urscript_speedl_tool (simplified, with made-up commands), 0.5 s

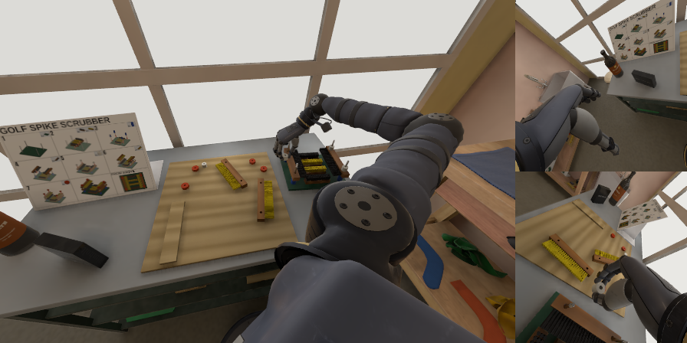R 111 449 548, -1 100 -1, -98 -1 -20, 15, tips 15 31 125, 24 60 125, 7 61 126, -10 43 56, -22 42 51. L -463 141 -108, 0 100 0, 79 0 -61, 96, tips 15 12 123, 21 -106 124, 4 -106 125, -13 -107 122, -28 -104 102. Base. Head -52 44. Camera 603, 0 70 71, 100 0 0

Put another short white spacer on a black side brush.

right: speedl(in_tool([-0.203, -0.102, -0.033, 0.00, 0.00, 0.47]), a=5)
right: rq_move(255)
right: set_thumb([0.000, 0.003, -0.001])
right: set_index([-0.001, -0.003, 0.001])
right: set_middle([0.000, 0.000, 0.000])
right: set_ring([0.000, 0.000, 0.000])
right: set_little([0.000, 0.000, 0.000])
left: speedl(in_tool([0.000, 0.000, 0.000, 0.00, 0.00, 0.00]), a=5)
left: rq_move(0)
left: set_thumb([0.000, 0.000, 0.000])
left: set_index([0.000, 0.000, 0.000])
left: set_middle([0.000, 0.000, 0.000])
left: set_ring([0.000, 0.000, 0.000])
left: set_little([0.000, 0.000, 0.000])
set_base([0.000, 0.000, 0.000])
set_head([0.00, 0.00])
